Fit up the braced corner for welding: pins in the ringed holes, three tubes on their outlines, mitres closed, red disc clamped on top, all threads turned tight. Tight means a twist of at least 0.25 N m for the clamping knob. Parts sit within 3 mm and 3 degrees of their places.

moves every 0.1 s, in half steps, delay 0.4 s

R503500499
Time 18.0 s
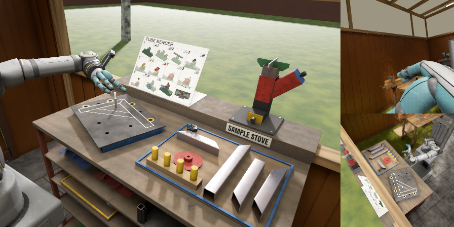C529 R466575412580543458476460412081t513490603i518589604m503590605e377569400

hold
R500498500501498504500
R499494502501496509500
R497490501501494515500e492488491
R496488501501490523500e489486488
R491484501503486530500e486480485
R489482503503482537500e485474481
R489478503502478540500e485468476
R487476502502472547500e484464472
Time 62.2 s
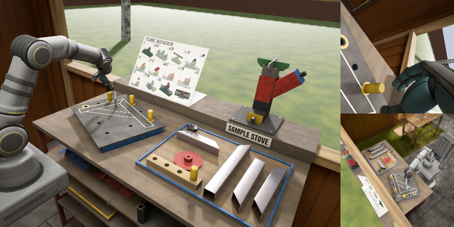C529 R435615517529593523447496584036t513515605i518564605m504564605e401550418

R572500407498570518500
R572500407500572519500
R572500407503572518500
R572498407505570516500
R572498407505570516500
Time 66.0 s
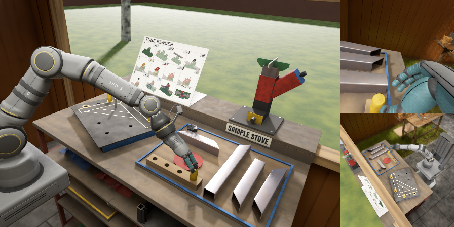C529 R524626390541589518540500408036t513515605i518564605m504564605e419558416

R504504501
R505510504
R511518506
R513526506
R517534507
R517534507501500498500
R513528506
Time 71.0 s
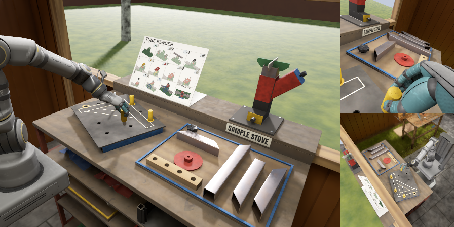C529 R456620462524589538585500447018t512524604i518554605m504555605e391544394

R411500587499476502500
R411502587499478502500
R411504587500478500500
R412512585502478501500e451516556
R412520583502478501500e449520555
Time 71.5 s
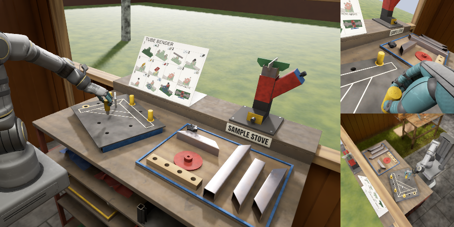C529 R435620483517589542593500463018t512524604i518554605m504555605e384544404

R418524579502480501500
R429524572500482500500
R447520552500486500500
R466512535499490502500
R482506515501494503500
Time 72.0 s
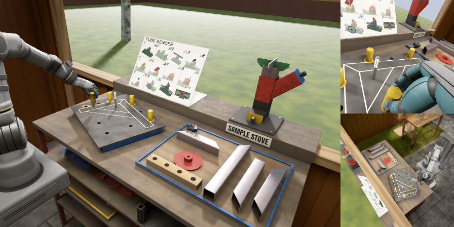C529 R413623504509589544598500480018t512524604i518554605m504555605e373548417

hold
hold
hold
hold
hold
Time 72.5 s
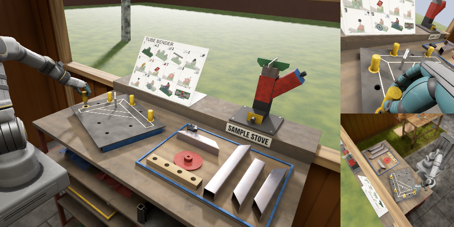C529 R403627514504589545599501489018t512524604i518554605m504555605e369551423

R504496499
R505496497
hold
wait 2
R502500501498500499500
R499502502496500499500
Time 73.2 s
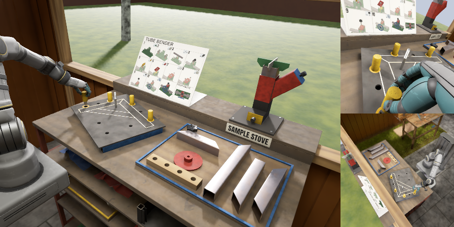C529 R403627513504589545599501489018t512524604i518554605m504555605e370551423

R499506502
R499508502496500499500
R500512500
R500512500
R501510498
R501508498
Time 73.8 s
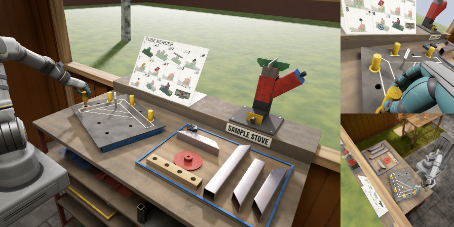C529 R403628514505590543599500489018t512524604i518554605m504555605e369552424

hold
hold
hold
R502506501
R502514501
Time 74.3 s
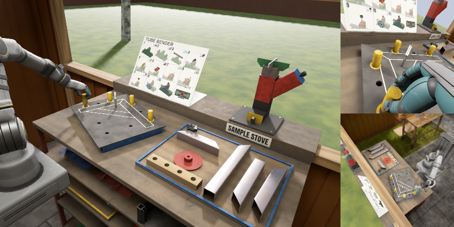C529 R403631514505590542599500489018t512524604i518554605m504555605e368553425

R502520501
R503520499t501510497i500493498m500496499
R503514499t500504499i500498499m500499499
Rt500499500i500501500m500501500
Rt500499500i500501500
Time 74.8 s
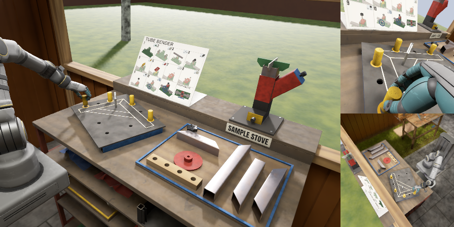C529 R403633514505590542599500489018t512524604i518554605m504555605e368554426

Rt500498500i500502500m500502500
Rt500498500i500502500m500503500
Rt500495500i500506500m500505500
hold
Rm500503500
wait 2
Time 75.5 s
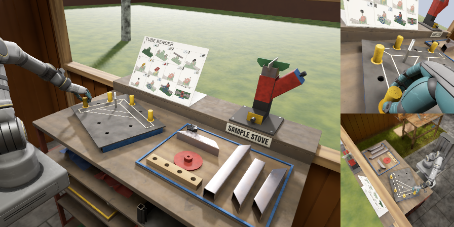C529 R403635514505590542599500489024t512521604i518557605m504558605e367554427

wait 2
R501490496
R501480490
R501464484
R500456479
R500458481
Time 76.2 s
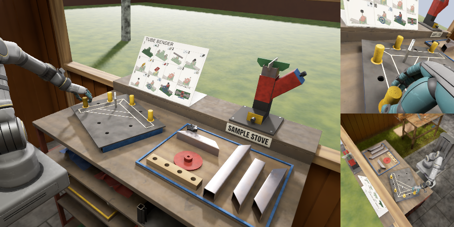C529 R403635514505590542599500489032t512517604i518562605m504562605e367554427

R500470485
R502484492
hold
hold
hold
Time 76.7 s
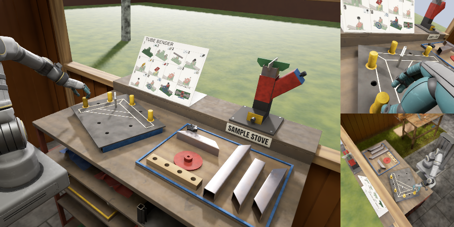C529 R402626510505590542599500489032t512517604i518562605m504562605e370550420

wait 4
B500497500
B500489500
R503498499 B500478500
B500467500
B500457500
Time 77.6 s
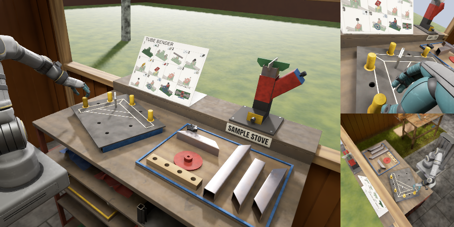C529 R402626510505590542599499489032t512517604i518562605m504562605e371550420

B500448500
B500441500
B500437500
R502500501 B500434500
B500434501
